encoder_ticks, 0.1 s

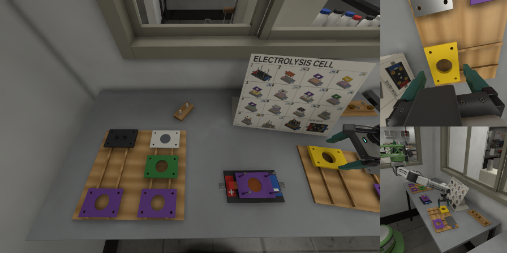R joints 84 96 -119 87 -81 61 -86, 693 -347 70, 0 0 -100, -99 10 0, 94. Torso joints 474. Base. Camera 511 197 530, 52 2 -85, 3 -100 0
3007,3143,692,3032,1126,2745,1072,94,474,0,0,2048

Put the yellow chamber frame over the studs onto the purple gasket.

3000,3119,676,3018,1110,2729,1079,94,474,0,0,2048
